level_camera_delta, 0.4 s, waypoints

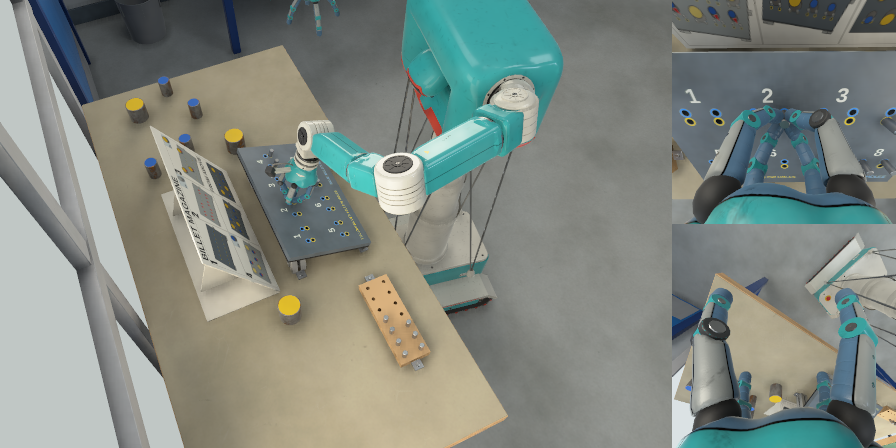R -65 1088 1428, 0 100 0, 26 0 -97, 126, tips 0 -73 123, 72 0 123, 0 72 123, -72 0 123. L -110 1184 842, -31 94 -14, -90 -24 37, 6, tips 0 11 123, 10 0 122, 0 -9 123, -9 0 122. Base. Camera 1303, 0 84 54, 100 0 0

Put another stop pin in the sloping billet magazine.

R500500500 L498505500500500500494t500495498i494501497m500506497r506501497 B500500500
